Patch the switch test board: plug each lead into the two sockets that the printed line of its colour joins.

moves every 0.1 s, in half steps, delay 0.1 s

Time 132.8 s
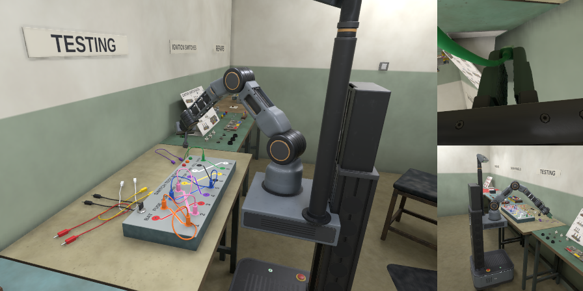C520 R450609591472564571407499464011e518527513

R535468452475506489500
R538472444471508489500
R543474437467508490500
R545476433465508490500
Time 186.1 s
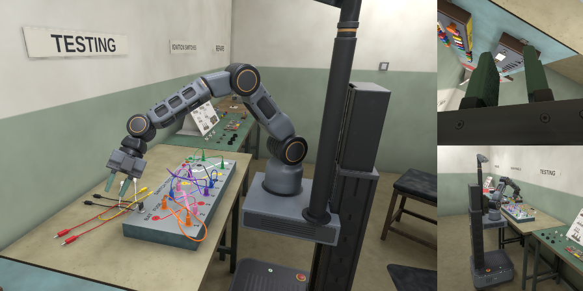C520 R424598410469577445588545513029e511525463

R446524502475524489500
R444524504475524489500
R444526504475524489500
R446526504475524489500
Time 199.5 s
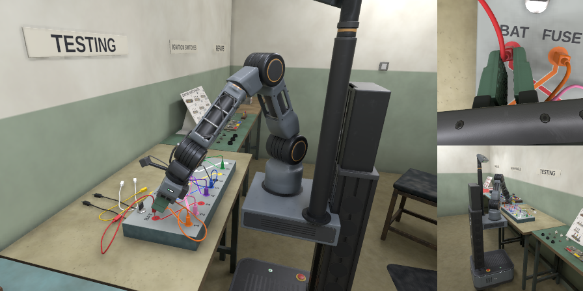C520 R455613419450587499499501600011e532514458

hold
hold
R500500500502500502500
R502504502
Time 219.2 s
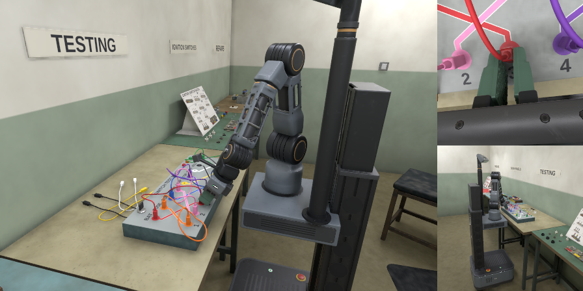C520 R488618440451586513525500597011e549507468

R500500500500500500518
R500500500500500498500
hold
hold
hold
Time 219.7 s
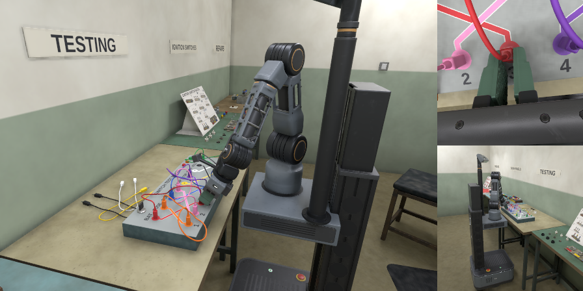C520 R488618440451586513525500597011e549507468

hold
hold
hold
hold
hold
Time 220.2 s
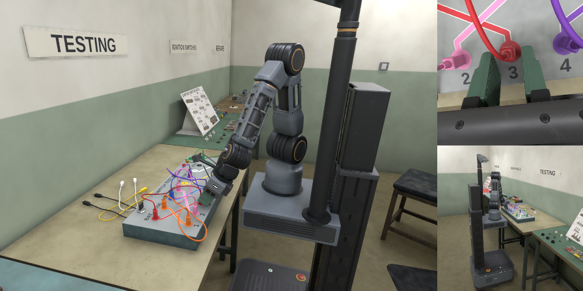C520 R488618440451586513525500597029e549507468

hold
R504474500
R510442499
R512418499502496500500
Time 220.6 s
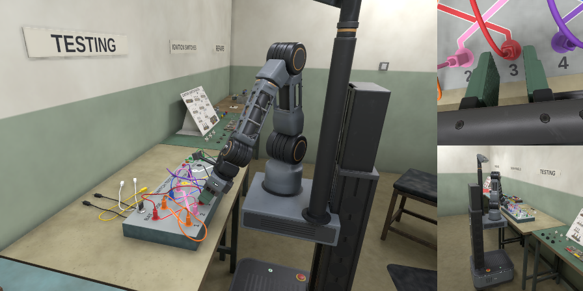C520 R489612440451586513525500597029e554505473

R506408499508492497500
R489432505515486494500
R469466509521480492500
R455490511525476491500
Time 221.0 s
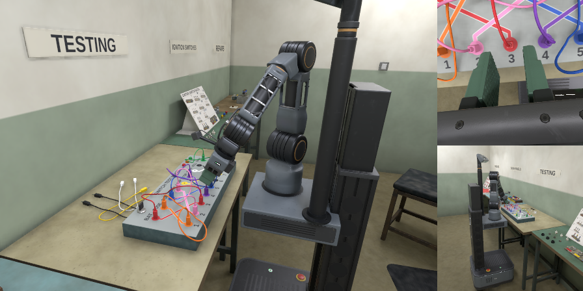C520 R487598440453587516515490598029e561505479

R453496513527474491500
R455498513527472491500
R455500511527474491500
R455502511525474491500
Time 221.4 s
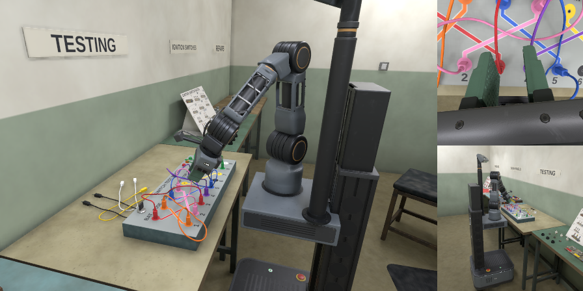C520 R477597443455586525494469595029e554505474

R455502511525474491500
R455500513525474491500
R453500511525474491500
R455502511525474491500
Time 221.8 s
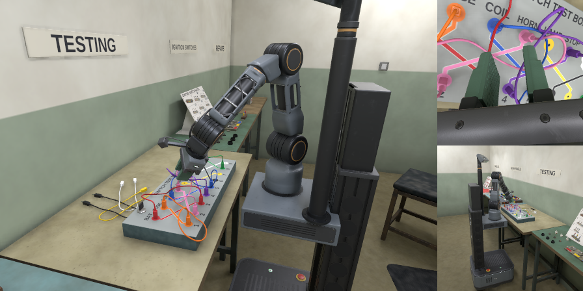C520 R466598445456584532472454584029e546507469

R455502511525474491500
R453500511525474491500
R453500511525474491500
R453500511525474491500
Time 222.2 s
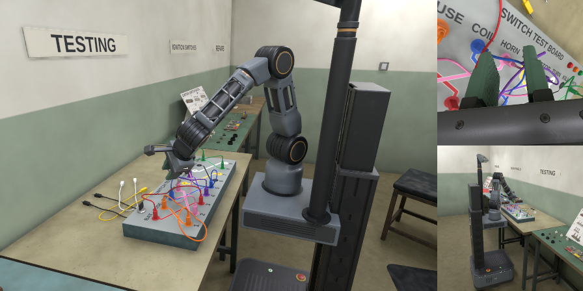C520 R457598447455581537455443569029e540509467

R453500509525474491500
R453504507525474491500
R453506509525474491500
R451508509525474491500
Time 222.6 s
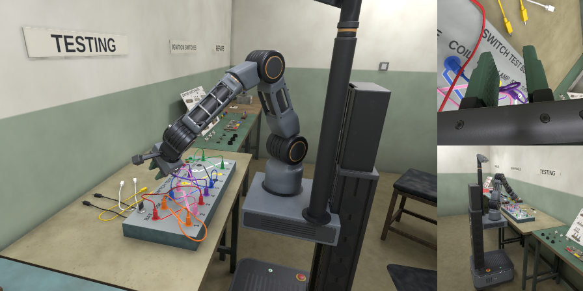C520 R447599449452576543439436546029e533512463

R453510507525474493500
R453512507525474493500
R451512507525474491500
R451512507525474491500
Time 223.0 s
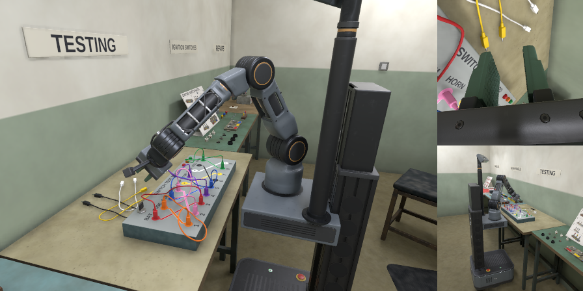C520 R435602451447570548427434516029e523518460

R453512507525474491500
R453512507525474491500
R450512505525474491500
R452512503525474491500
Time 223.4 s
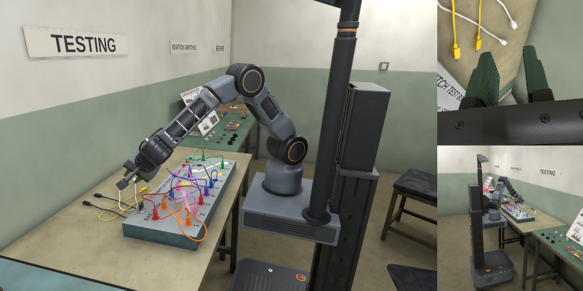C520 R424604453442565550422439489029e515523458

R452512503525474491500
R450514505525474491500
R450514505525474491500
R452514503525474491500
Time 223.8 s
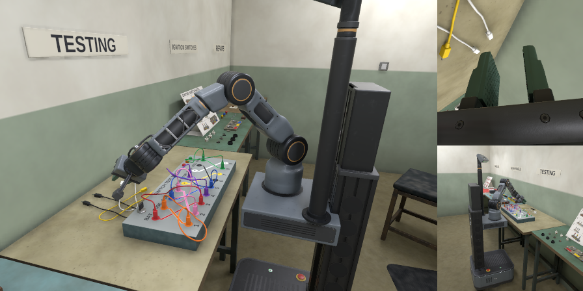C520 R414607453438560550422448465029e510528457

R452516503525474491500
R450516503525472491500
R450516501525472491500
R452516501525474491500
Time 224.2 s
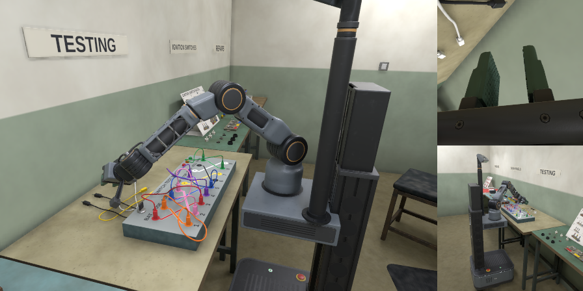C520 R402611454431555547430464438029e502536457

R452518503525474491500
R452520501525474491500
R452522501525474491500
R452526501525474491500
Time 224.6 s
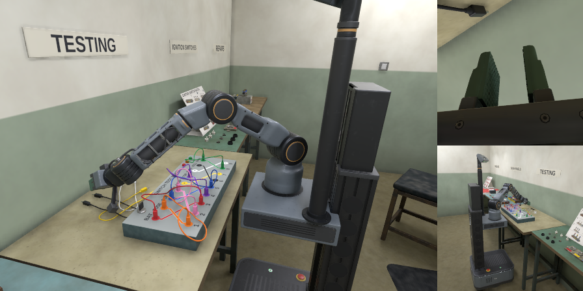C520 R391616454426551543442483420029e496545457

R454528501523474491500
R462534500519478494500
R474538501513484495500
R486526500508492497500
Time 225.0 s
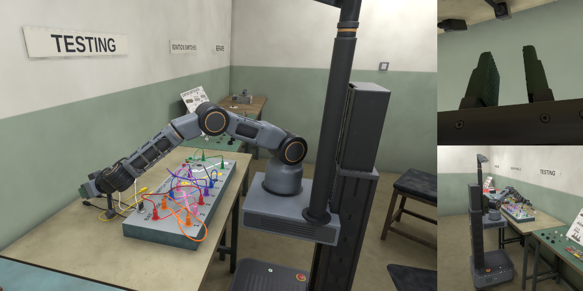C520 R383623455422550538456499410029e491555458

hold
R500500498
R500500500
R500502500500498500500
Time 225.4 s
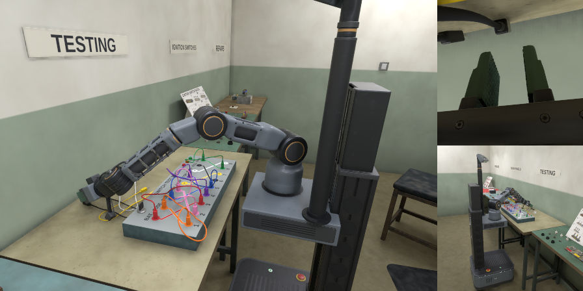C520 R382625454422549538456500410029e491556458

R502510500
R502520500500496498500
R500528500500496498500
R500528502
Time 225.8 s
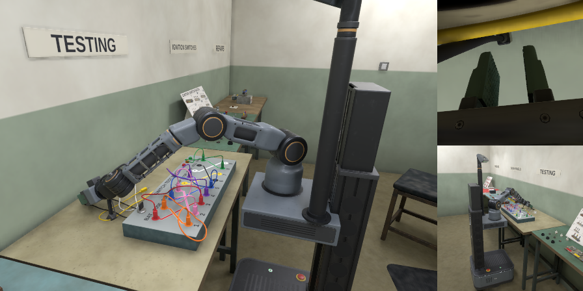C520 R382628454421550536458500409029e491557458

R500518500
hold
hold
R500500500500500500471
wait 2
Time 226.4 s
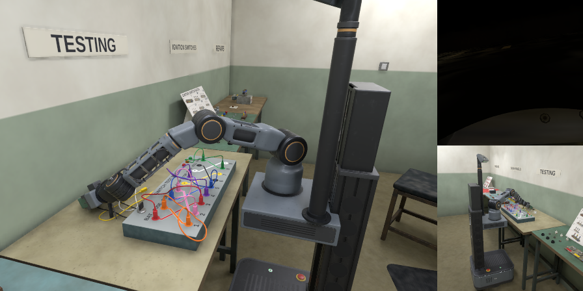C520 R382631454421550536459500409029e490559458

hold
hold
hold
R502498502
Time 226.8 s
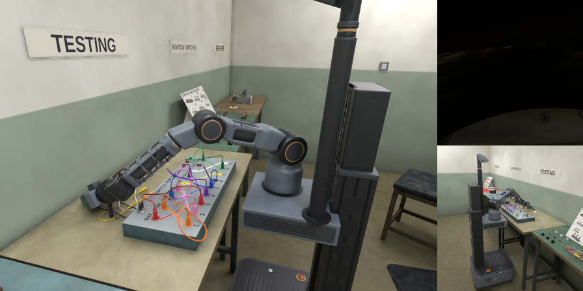C520 R382631454421550536459500409011e490559458

R504474502498500500500
R506442501496502500500
R512416503492506501500
R523404506490510499500
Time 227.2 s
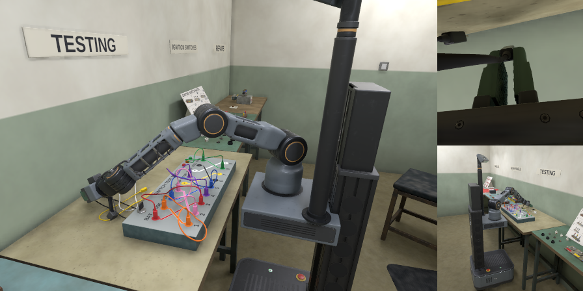C520 R384620455422551536457497410011e493551459

R529396507486514500500
R531396509484516502500
R531398509484516502500
R533398508484516500500
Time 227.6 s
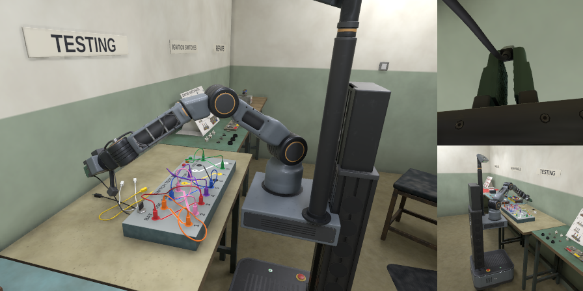C520 R390597456425554538447487416011e502535461

R533398508482516500500
R535400508482518502500
R535398508482518502500
R533400508484516500500
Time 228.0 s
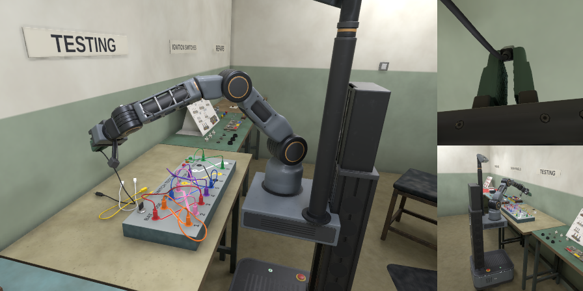C520 R398575458430559540437475426011e512525464

R533398508484516500500
R533400508482516502500
R533398508482518502500
R533398508482518502500
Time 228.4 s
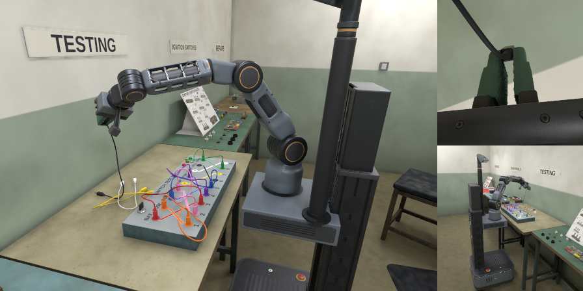C520 R405552460434564540429466438011e519519466

R533400506482516502500
R535400508482516502500
R535400510484516500500
R533400510482518500500
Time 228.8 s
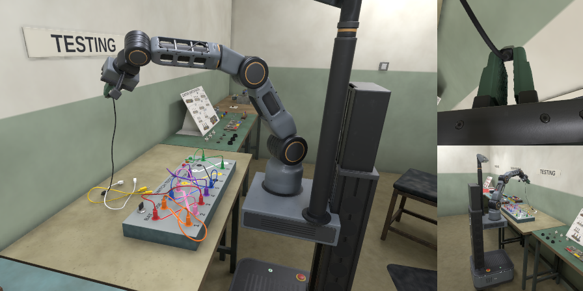C520 R413530461439568539423458453011e522517467

R534406520480518502500
R536412530480518502500
R525442525488514501500
R509478511496506500500
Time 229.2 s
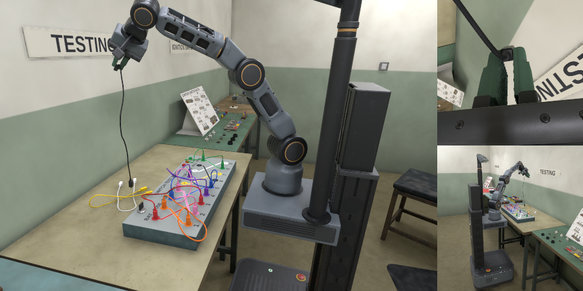C520 R419512466443573537418452469011e518519468

hold
hold
hold
hold
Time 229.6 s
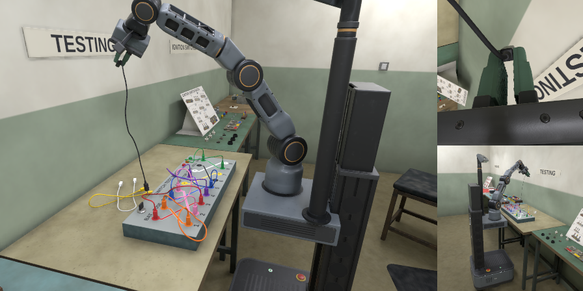C520 R419511466443573538418452469011e518519468

hold
hold
hold
hold
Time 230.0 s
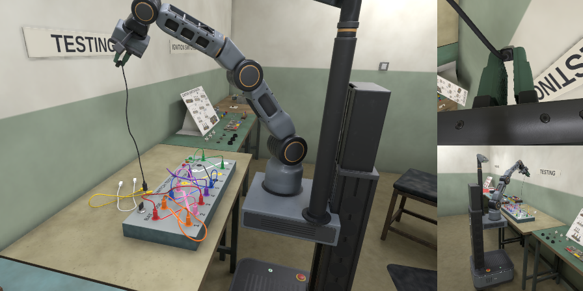C520 R419511466443573538418452469011e518519468

hold
hold
hold
hold
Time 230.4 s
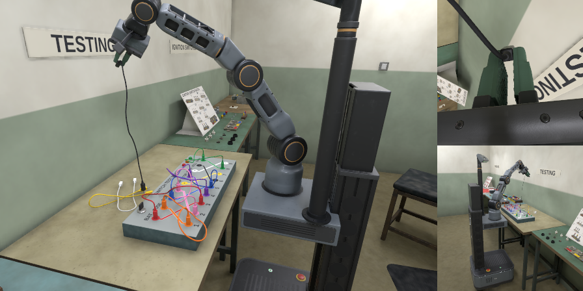C520 R419511466443573538418452469011e518519468

hold
hold
hold
hold
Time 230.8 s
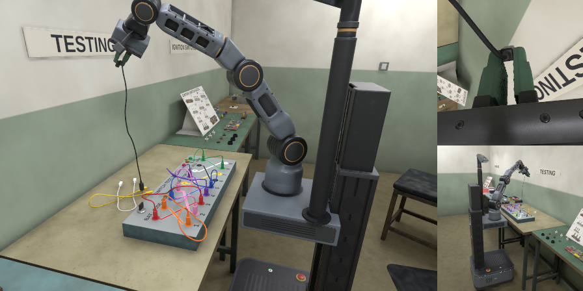C520 R419511466443573538418452469011e518519468

hold
hold
hold
hold
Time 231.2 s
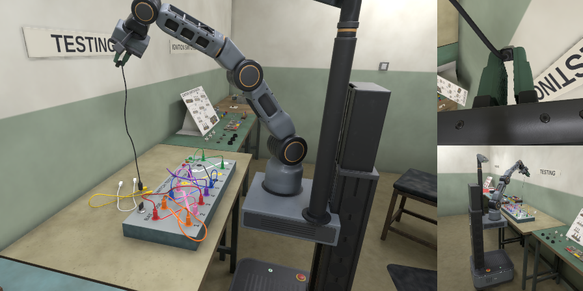C520 R419511466443573538418452469011e518519468

hold
hold
hold
hold
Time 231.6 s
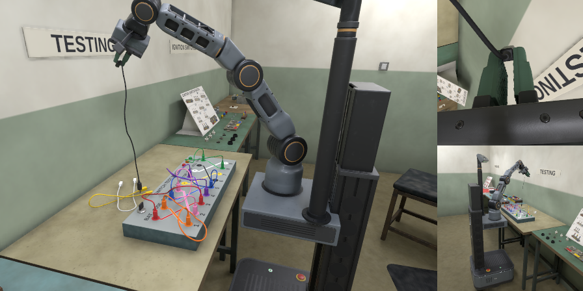C520 R419511466443573538418452469011e518519468

hold
hold
hold
hold
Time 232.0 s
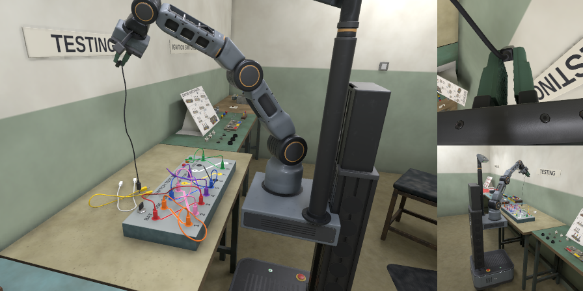C520 R419511466443573538418452469011e518519468

hold
hold
hold
hold
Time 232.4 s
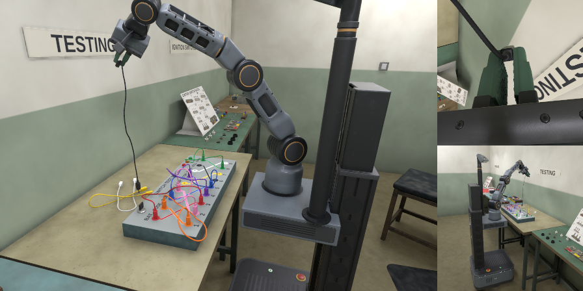C520 R419511466443573538418452469011e518519468

hold
hold
hold
hold
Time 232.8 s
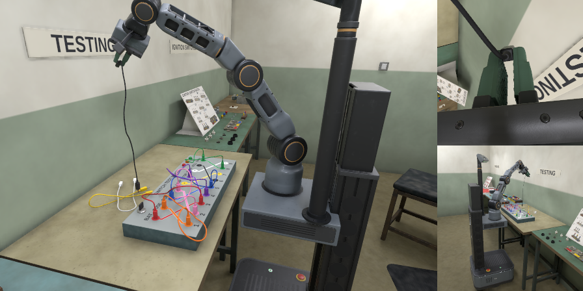C520 R419511466443573538418452469011e518519468

hold
hold
hold
hold
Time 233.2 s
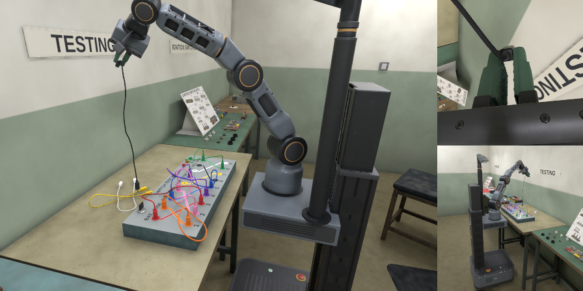C520 R419511466443573538418452469011e518519468

hold
hold
R507498529494504501500
R517498563490510501500
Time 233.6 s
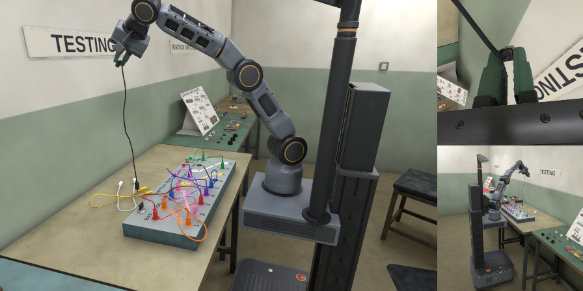C520 R419512467443573538418452469011e518519468

R526496588486514502500
R527498596484514502500
R527500600484514500500
R529500601484516500500
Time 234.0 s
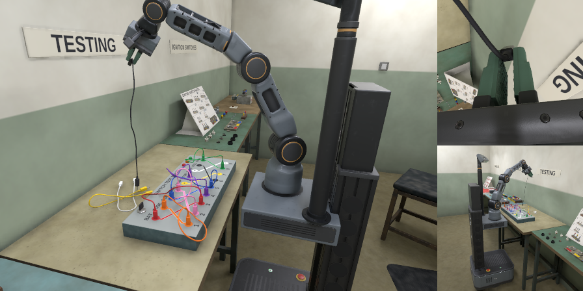C520 R425511489446577535416448485011e527513477

R529502601484516502500
R527506600484516502500
R527506600484516502500
R527506600484516502500
